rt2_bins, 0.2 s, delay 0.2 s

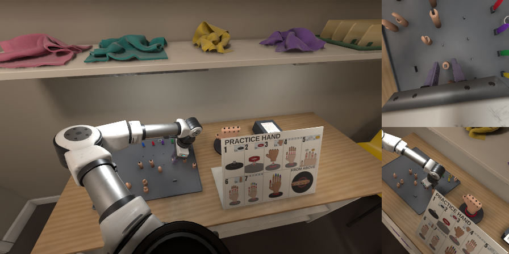R 667 7 45, 0 42 -91, 100 0 0, 30. Base. Camera 253 -13 629, 73 -12 -67, -16 -99 0

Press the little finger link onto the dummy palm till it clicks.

0 128 128 127 128 128 128 185 128 128 128
